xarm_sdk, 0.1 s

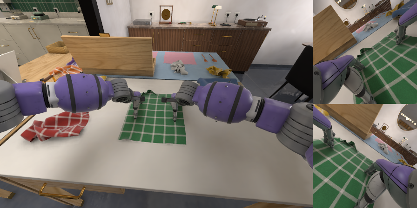R 637 -53 814, 2 3 -100, 100 6 2, 96, tips 15 -11 123, 21 100 126, 4 105 125, -12 105 122. L 637 135 814, 2 -4 -100, -100 5 -2, 96, tips 15 9 124, 21 -101 126, 4 -105 125, -12 -101 122. Base. Head 4 42. Camera 186 6 1260, 74 5 -67, 7 -100 0
right.set_servo_cartesian([637.1, -52.9, 813.8, 178.9, -1.8, 93.3])
right.set_gripper_position(850)
right.move_thumb(15.0, -11.3, 123.1)
right.move_index(21.1, 99.8, 126.1)
right.move_middle(4.3, 105.1, 125.0)
right.move_ring(-12.0, 104.6, 122.1)
left.set_servo_cartesian([636.6, 135.0, 814.1, -178.9, -2.2, -93.0])
left.set_gripper_position(850)
left.move_thumb(15.3, 9.3, 123.9)
left.move_index(20.8, -101.3, 125.7)
left.move_middle(3.7, -105.5, 125.4)
left.move_ring(-12.4, -101.2, 121.5)
base.move(0.0, 0.0, 0.0)
head.move(4.1, 42.0)

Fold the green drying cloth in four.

right.set_servo_cartesian([637.2, -53.0, 811.7, 178.8, -1.8, 93.3])
right.set_gripper_position(747)
right.move_thumb(15.0, 5.6, 126.1)
right.move_index(20.6, 96.7, 126.6)
right.move_middle(4.1, 102.3, 125.3)
right.move_ring(-12.1, 98.9, 122.1)
left.set_servo_cartesian([636.7, 135.6, 812.0, -179.2, -2.1, -93.0])
left.set_gripper_position(428)
left.move_thumb(16.2, -30.2, 126.6)
left.move_index(20.3, -80.4, 128.8)
left.move_middle(3.7, -91.6, 125.9)
left.move_ring(-12.4, -97.9, 121.5)
base.move(-0.2, 0.0, 0.0)
